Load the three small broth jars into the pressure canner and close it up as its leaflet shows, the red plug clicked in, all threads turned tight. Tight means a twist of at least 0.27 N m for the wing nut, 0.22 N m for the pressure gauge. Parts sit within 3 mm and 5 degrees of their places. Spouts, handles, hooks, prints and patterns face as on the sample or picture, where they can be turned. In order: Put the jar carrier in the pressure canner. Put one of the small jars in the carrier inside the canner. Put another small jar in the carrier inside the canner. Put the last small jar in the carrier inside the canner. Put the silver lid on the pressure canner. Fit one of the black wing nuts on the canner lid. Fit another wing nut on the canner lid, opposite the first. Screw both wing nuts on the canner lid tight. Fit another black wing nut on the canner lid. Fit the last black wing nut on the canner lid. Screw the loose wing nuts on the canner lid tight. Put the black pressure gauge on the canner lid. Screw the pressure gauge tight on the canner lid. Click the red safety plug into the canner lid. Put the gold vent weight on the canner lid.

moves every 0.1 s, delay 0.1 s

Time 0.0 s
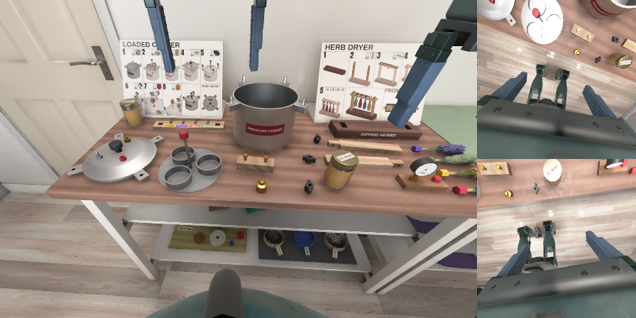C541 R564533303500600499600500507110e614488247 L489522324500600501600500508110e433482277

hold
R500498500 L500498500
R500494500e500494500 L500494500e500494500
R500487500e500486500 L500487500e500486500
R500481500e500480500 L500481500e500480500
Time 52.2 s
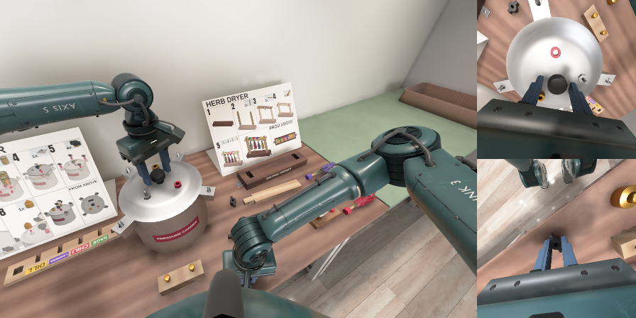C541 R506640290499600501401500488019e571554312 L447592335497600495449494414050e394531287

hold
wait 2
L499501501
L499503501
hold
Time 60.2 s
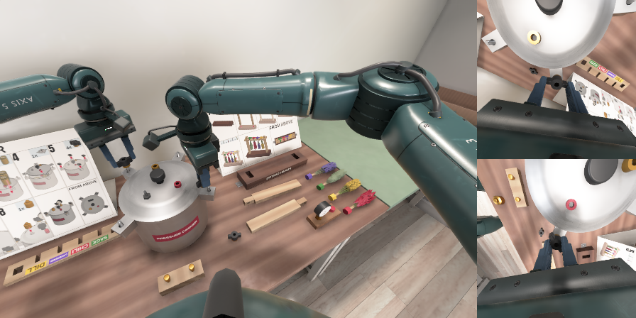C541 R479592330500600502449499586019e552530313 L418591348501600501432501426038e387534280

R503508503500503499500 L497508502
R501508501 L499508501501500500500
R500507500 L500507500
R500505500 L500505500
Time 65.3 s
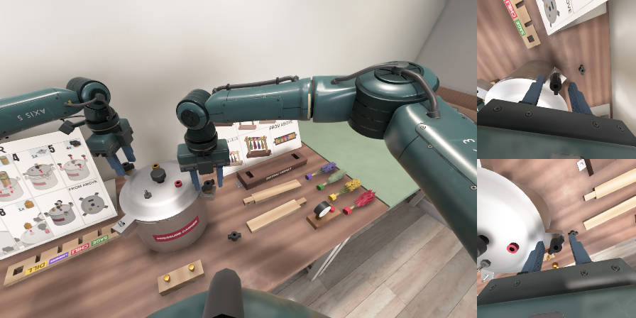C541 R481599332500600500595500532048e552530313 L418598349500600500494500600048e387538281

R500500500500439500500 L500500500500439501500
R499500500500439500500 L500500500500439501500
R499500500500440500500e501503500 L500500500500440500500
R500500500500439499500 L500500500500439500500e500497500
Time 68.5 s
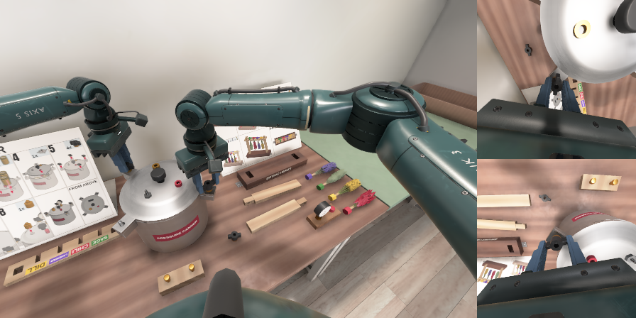C541 R480599332500600500419500441039e552537313 L417597349500600500496500400020e387536281

R500500501500557501500 L500500501501559500500
R500500501500560501500e499495500 L501500501501560499500
R500500501500560501500 L501500501500560499500
R499500501500561501500 L501500501500561499500e501499501
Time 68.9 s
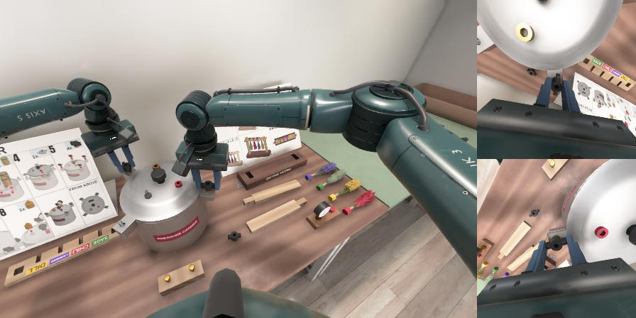C541 R480599332500600500402500518039e552536314 L417598349499600500423499436020e387537281

R499500501500562501500e499497500 L501500501500562499500
R499500502501562501500 L501500501500562499500
R499500502501560501500e499495500 L501500501500561499500
R499500502501560501500 L501500501500560499500
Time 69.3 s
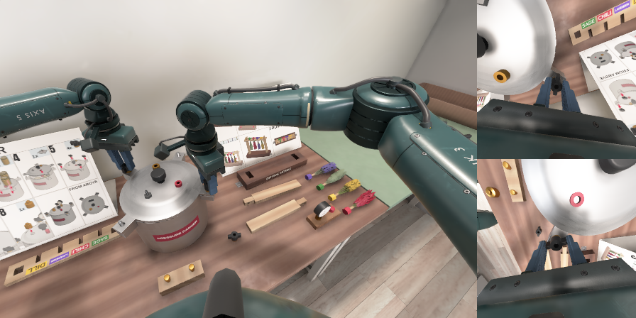C541 R481599332501600500452501588039e552535314 L417598349499600501402499519020e387537281

R499500502501561501500e501493499 L501500501499561499500
R499500503501562501500 L501500501499562499500
R500500503501561500500 L501500501499561499500
R500500503501562500500e500494499 L501500500499561499500
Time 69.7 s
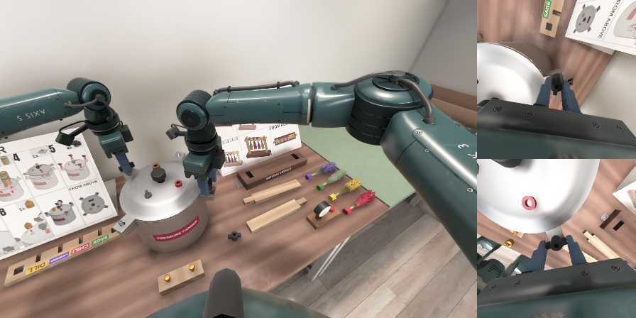C541 R481599332501600499537501593039e552533313 L417598349499600501452499588020e387538281

R500500503501561500500 L501500500499561499500
R500500503501561500500 L501500500499561499500
R500500503501561500500e499493499 L501500500499561499500
R501500503501562500500 L501500500499562499500
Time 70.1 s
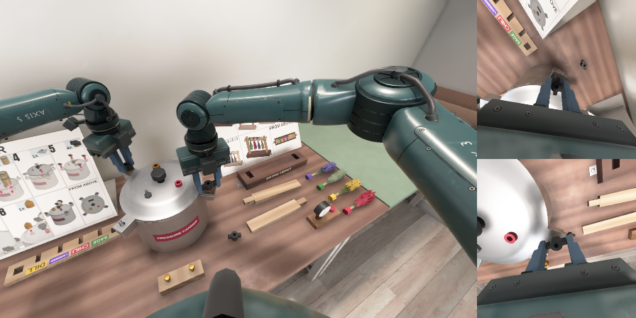C541 R481599331500600499595500531039e552531313 L417598349500600501537499593020e387539281

R501500503501561500500 L501500500499561499500
R501500503501562499500e498492498 L501500500499558500500e502498502
R501500503501561499500 L500500500499550500500
R501500503501555499500e497491498 L500500500499531500500
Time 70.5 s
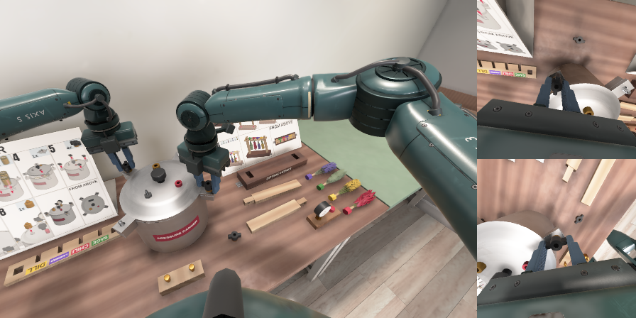C541 R480599331500600499584500446039e551528313 L417598349500600501594500534020e387539281

R502500502500546499500
R502500502500528499500 L500500500499502500500
hold
hold
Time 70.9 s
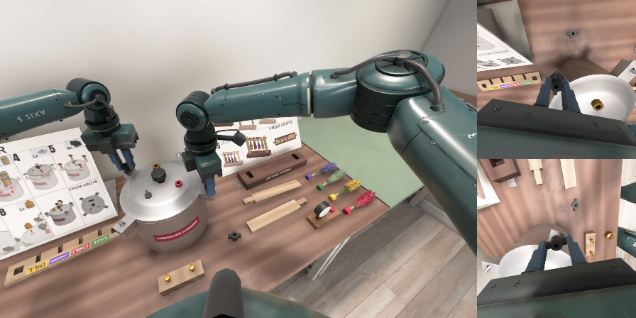C541 R480599331500600499545500410039e551526312 L417598349500600500599500516020e387539281

hold
R502500502500479499510 L500500500499477500528
R502500502500458499500e501502500 L500500500499454500500
R501499501500444500500 L500500500499442500500
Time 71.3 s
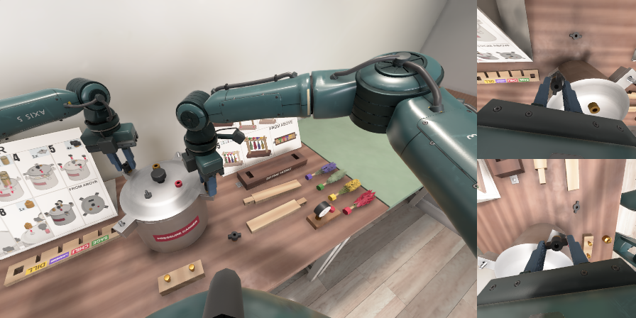C541 R480599332500600500560500420047e551527312 L417598349500600500593500536029e387539281

R500499500500440500500 L500499500499440501500
R500500500500439499500e501506501 L500499500500439501500
R500500501500439499500 L501500500500439500500
R500500500500440500500 L500500500500439500500
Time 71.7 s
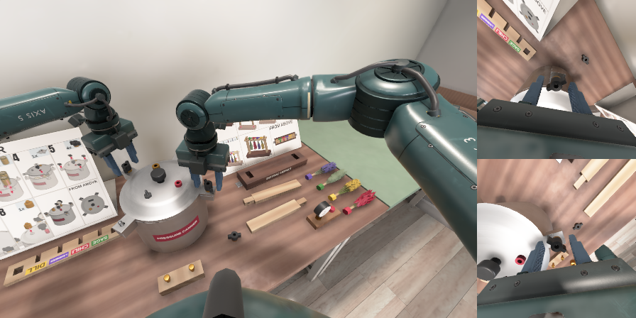C541 R480599332500600500600500494049e551529312 L417598349500600500533500594048e387539281

R500500500500440500500e502505501 L500500500500439500500e500497499
R500500501500439500500 L500500500500439501500
R499500501500439500500 L500500500500439501500
R499500500500439500500e501503500 L500501499500439500500
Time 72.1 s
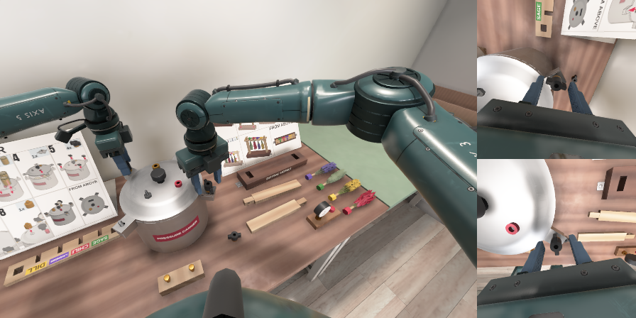C541 R480599332500600500569500572049e552531313 L417597349500600500449500586048e387538281

R500500500500439500500 L500500500500439500500
R499500500501439500500 L500500500500439500500e500498500
R499501500500439499500 L500500500500439500500
R499500500500439499500 L500500500500440501500
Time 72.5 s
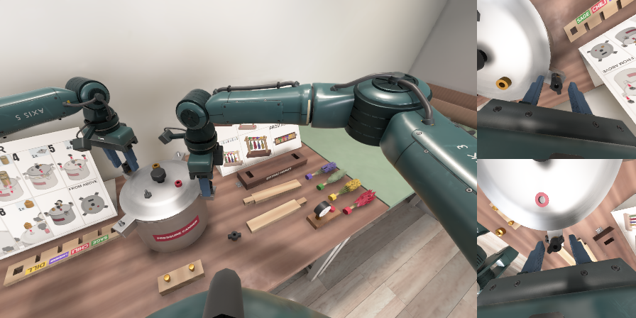C541 R480599332500600500488500599049e552533313 L417598349500600500401500514048e387538281

R500500500500439500500e502502500 L500500500500439501500
R500500500500439500500 L501500501500439500500
R500500500500439500500 L500500500500439500500e501496501
R499500499500440500500 L500500500500439500500
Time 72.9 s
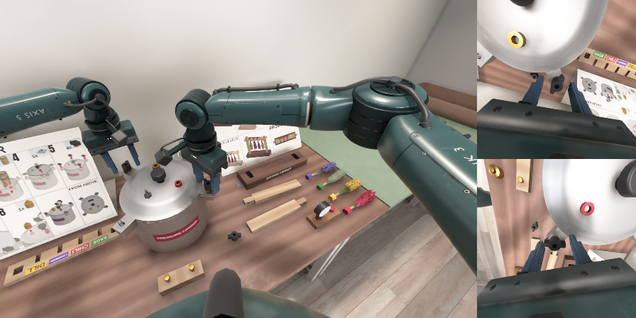C541 R480599332500600500416500554049e552535313 L418597349500600501425500434048e387537281

R500500500500440500500e501501500 L500499500500439500500
R500500499500443500500 L500500500500441500500
R500500499500449500500 L499500500500446501500
R500500500500468500500 L499500500499465500500
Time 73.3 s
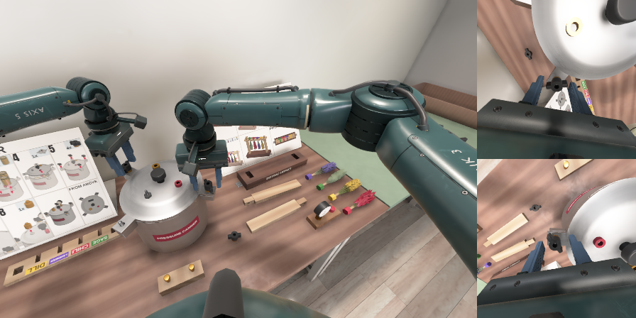C541 R480599332500600500404500473049e552536313 L417597349500600501502501400048e387536281

R500500500500488500500 L500500500
R500500500 L500500500500498500500
hold
L500500500
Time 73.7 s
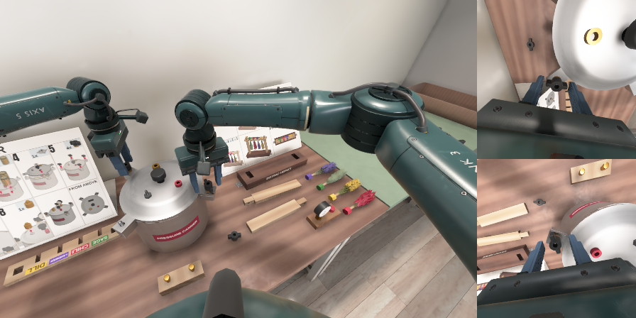C541 R480599332500600500410500456049e552537313 L417597349500600500523500403048e388536281

R500500500500500500460 L500500500500500500460
R500500500500500500460 L500500500500500500460
R500500500500500500460 L500500500500500500460
R500500500500500500464 L500500500500500500490
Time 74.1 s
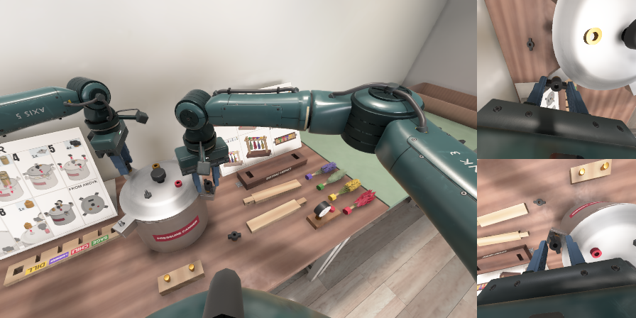C541 R480599332500600500410500456031e552537313 L417597349500600500523500403039e387536281

L500500500500500500490
L500500500500500500490
R499500500500503500500 L500500500500504500500
R499500500500521501500 L500500501500523500500
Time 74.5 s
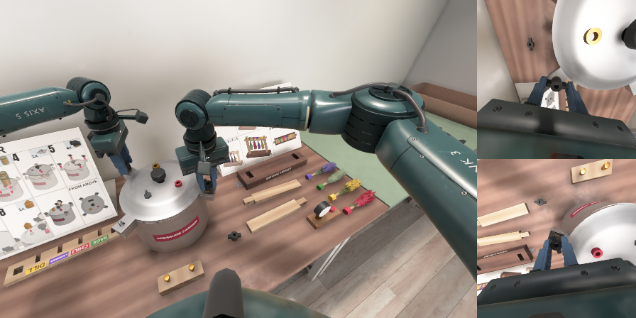C541 R480599332500600500410500456020e552537313 L417597349500600500522500403038e387536281

R499500500500541501500e500497500 L500500501500544500500
R499500501500553500500 L500500500500556499500
R499500501500558501500e500495500 L500500500500560499500e500500500
R499500501501562501500 L500500501500562499500
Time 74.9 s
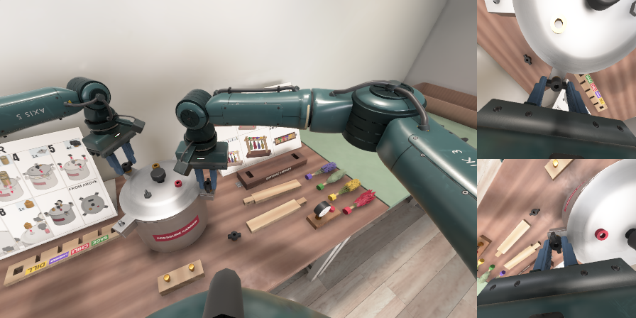C541 R480599332500600500401500513020e552536314 L417597349499600500460500408038e387537281

R499500501501562500500 L501500501500561499500
R499500501500561501500e499497500 L501500501500560499500
R499500501501561501500 L501500500500562499500
R499500501501561501500e499494499 L501500500500562499500e499499501
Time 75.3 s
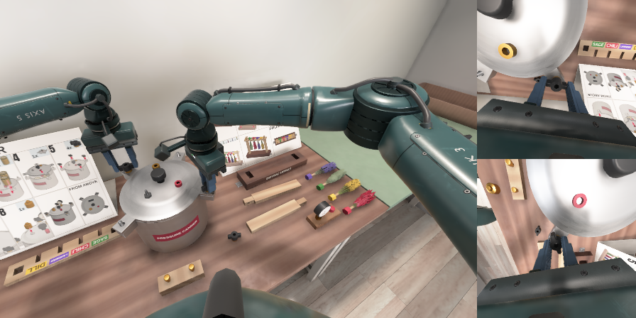C541 R481599332500600500448500585020e552535314 L417597349499600501404499472038e387537281

R499500502501562501500 L501500500499561499500
R499500502501562501500 L501500500499561499500
R499500502501562500500e499494499 L501500500499562499500
R499500502501561500500 L501500500499561499500
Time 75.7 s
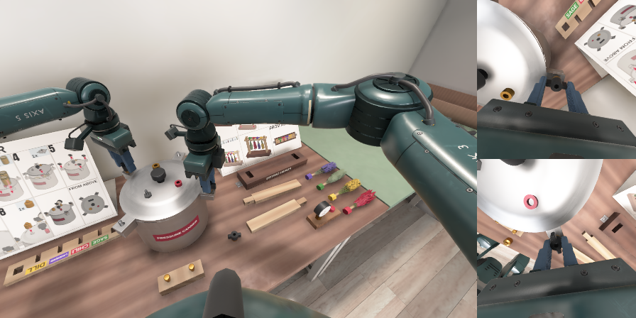C541 R481599332500600499532501595020e552533313 L417597349499600501417499556038e387537281

R499500502501561500500 L501500500499561499500
R500500502501561500500e499493499 L501500500499561499500
R500500502501561500500 L501500500498561499500
R500500502501562500500 L501500500498562500500
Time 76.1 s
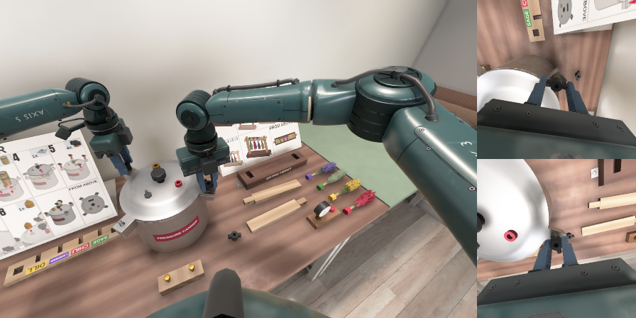C541 R481599331500600499593500536020e552531313 L417598349500600501491499600038e387538281

R500500502501562500500e498492499 L501500500499561500500e503499501
R500500502501562500500 L500500500499561500500
R500500502501561500500 L500500500499561500500
R500500502501557500500e498491498 L500500500499559500500
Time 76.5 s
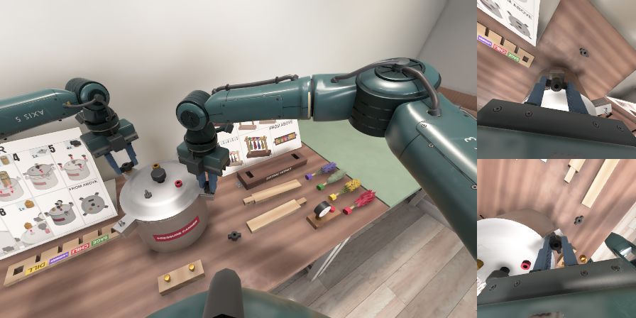C541 R480599331500600499587500451020e551529313 L417598349500600501571499570038e387539281

R501500502501551500500 L500500500499554500500
R501500501500531500500 L500500500499534501500
R501500501500512499500 L500500500499513501500
hold
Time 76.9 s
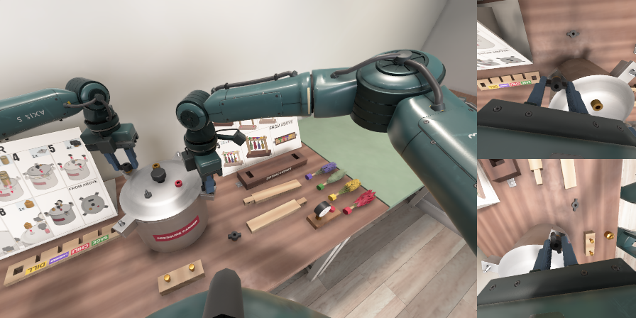C541 R480599331500600499545500411020e551526312 L418598349500600500599500515038e387539281

hold
R501500501500476500528 L500500500499479501510
R501500501501452499500e501505501 L500500500499458501500
R501500501501441499500 L500500500499446501500e502496502
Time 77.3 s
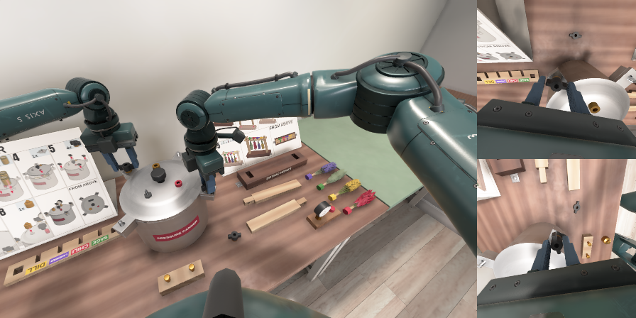C541 R480599332499600500563500422029e551527312 L417598349500600500594500534047e387539281

R500500500500439499500e500505501 L500500499500441501500
R500500500499439500500 L500499499500439500500
R500499501500439500500 L500499500500439500500
R500500501500439499500e501504500 L500501500500439500500
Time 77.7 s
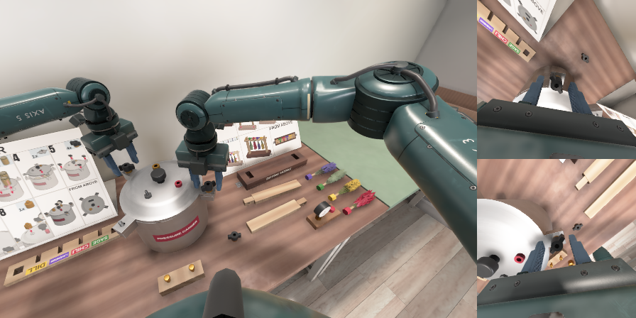C541 R480599332500600500600500498048e551530313 L418598349500600500538500593048e387538281

R500500501500438499500 L500500500500438500500
R500500500500439500500 L500500500500439500500
R500500500500440500500e500505501 L500500500500440500500
R500500500500439500500 L501500500499439501500
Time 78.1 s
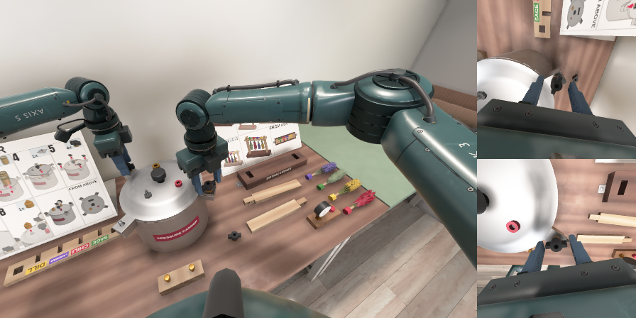C541 R480599332500600500565500576048e552532313 L418597349500600500452500588048e387538281

R499500500500439500500e500502500 L500500500499439500500
R499500500500438500500 L500500500500438500500e500497500
R499500501501439500500 L499500500500439501500
R499500500500440500500 L500499500500440501500
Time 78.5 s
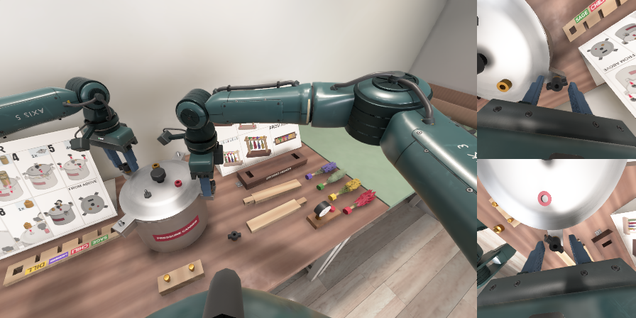C541 R480599332500600500482500598048e552533313 L417598349500600500402500518048e387538281

R500501500500440499500 L500500500500439500500
R500500500500438499500e499502500 L500500500500438500500
R499500499500439500500 L500500500500439501500
R500499499500439500500 L500500501500439501500e501495500
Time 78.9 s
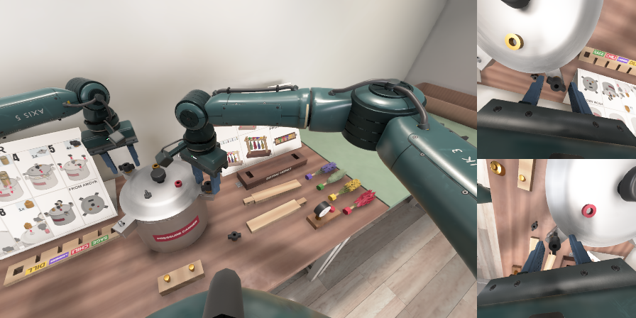C541 R480599332500600500413500550048e552535313 L417598349500600500423500436048e387537281

R500500500500439500500 L500500501500440500500
R500500500500440500500e500501500 L500500500500443500500
R500500499500444500500 L500500499500450500500
R500500499500463500500 L500500500500468500500
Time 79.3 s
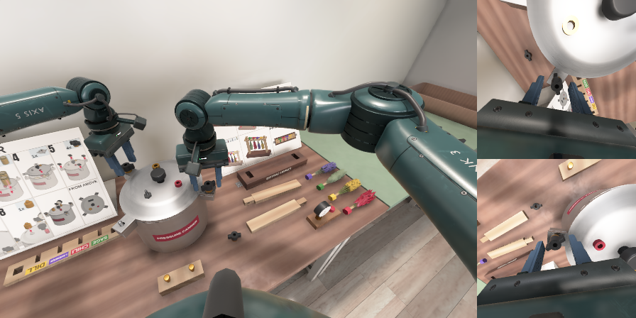C541 R480599332500600500406500466048e552537313 L418597349500600500496500400048e387536281

L500500500500488500500
hold
hold
R500500500500500500460 L499500500500500500460
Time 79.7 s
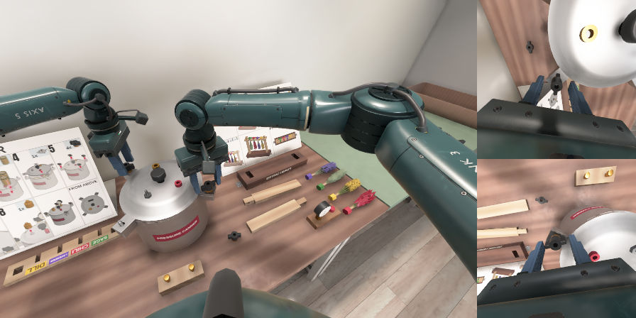C541 R480599332500600499416500446048e552537313 L418597349500600500515500401048e387536281

R500500500500500500460 L500500500500500500460
R500500500500500500460 L500500500500500500460
R499500499500500501490 L500500500500500500465
R499500499500500501490
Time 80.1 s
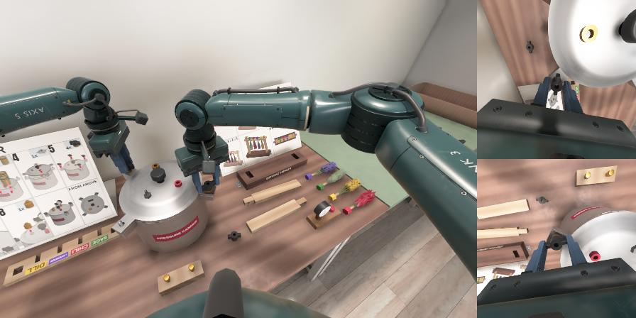C541 R480599332500600500416500446039e552537313 L417597349500600500515500401022e387536281

R499500499500500500490
R499500500500504500500 L499500500500503500500
R499500500500524501500 L499500500500521500500
R499500500500546501500e500496500 L500500500500540500500
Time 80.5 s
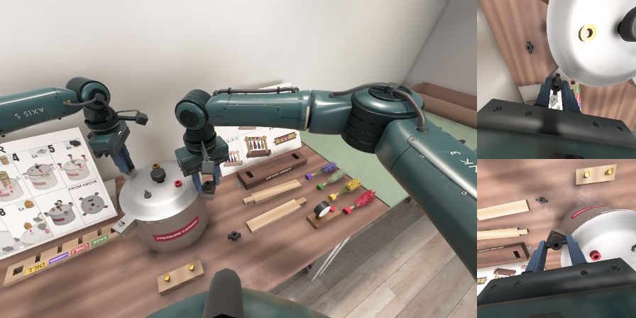C541 R480599332500600500413500451039e552537313 L417597349500600500510500401020e387536281

R499500500500558501500 L500500500500554500500
R499500501500559501500 L500500501500558500500
R499500501500561501500e500498500 L500500501500560500500
R499500501501562501500 L500500501500561500500
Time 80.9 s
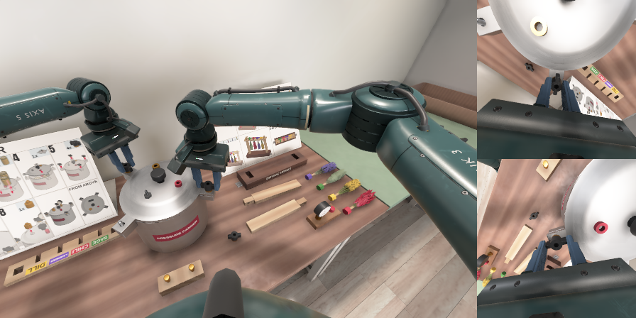C541 R480599332500600500405501530039e552536314 L417598349500600500438500422020e387537281

R499500501501561501500e499495500 L500500501500561499500
R499500501501561501500 L500500501500562499500
R499500502501561501500e501495499 L501500501500561499500e500498501
R499500502501561500500 L501500501500561499500
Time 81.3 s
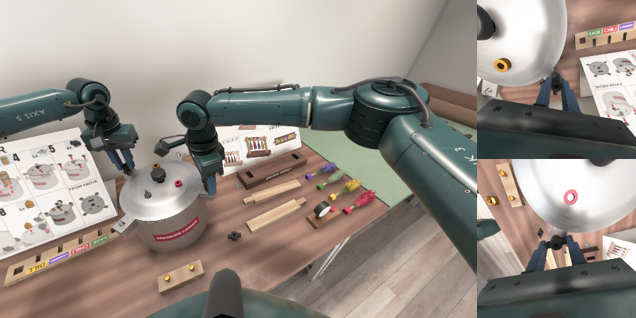C541 R481599332500600499462501592039e552535314 L417598349500600500400500497020e387538281

R499500502501562500500e500494499 L501500501500562499500
R499500502501561500500 L501500501500561499500
R499500502501561500500 L501500500499561499500
R499500503501562500500e498493499 L502500500499562499500
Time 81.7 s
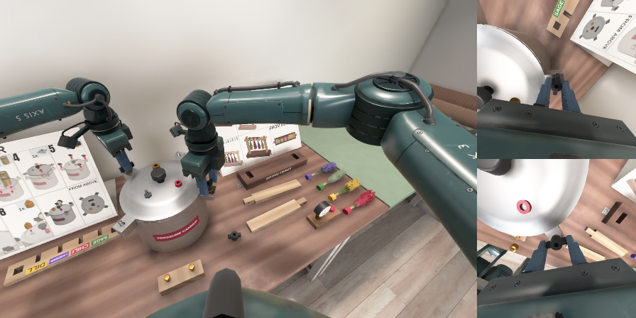C541 R481599332500600499547501588039e552533313 L417598349499600501434499575020e387538281

R499500503501561500500 L502500500499561499500
R500500503501562500500 L502500500499562499500
R500500503501562500500e498493499 L502500499499562499500
R500500503501562499500 L501500499499562499500
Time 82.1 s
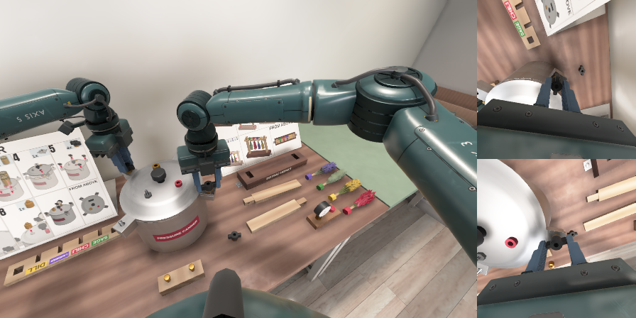C541 R481599331500600499598501519039e552531313 L417598349500600501517499599020e387539281

R500500502501561499500 L501500499499561499500e501497501
R501500502501562499500 L501500499499561500500
R501500502500560499500e497491498 L501500499499557500500
R501500502500556499500 L501500499499550500500
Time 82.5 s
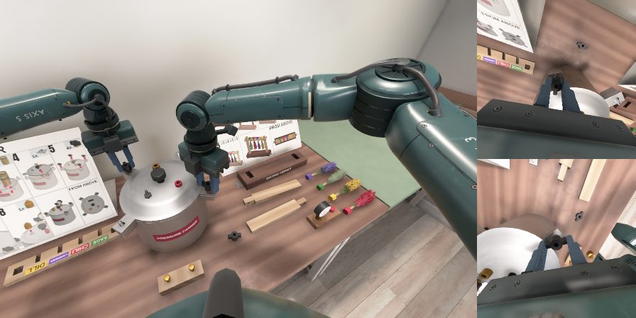C541 R480599331499600499577500437039e552529312 L417598349500600501586500551020e387538281

R501500502500536499500 L501500499499532500500
R501500501500514499500
hold
hold
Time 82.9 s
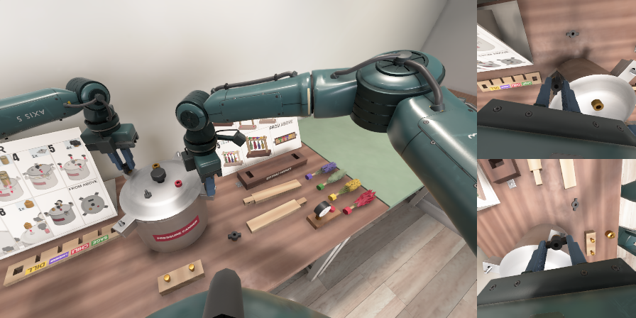C541 R480599331500600500544500410039e551526312 L417598349500600501599500515020e387539281

R501500501500486499510 L500500499499479500528
R501500501500471499500 L500500499499457500500
R501500501500456499500e500505501 L500500499499444500500
R500500500500445499500 L500500500499440500500
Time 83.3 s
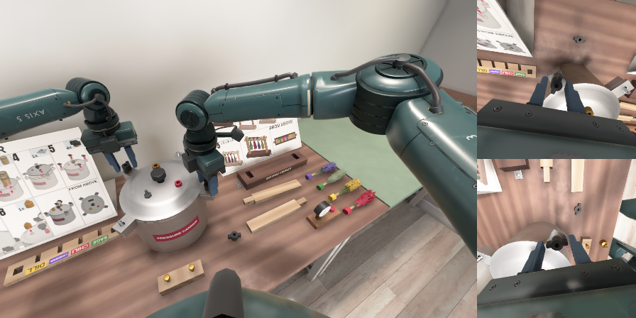C541 R480599332500600500567500426049e551527312 L417598349500600500586500552038e387539281

R500499500500440500500e501504501 L500500500499439501500
R500499501500439500500 L500500500500440501500
R501500501500439500500 L500499500500442500500
R500500501500440499500e499506501 L500499500500449500500
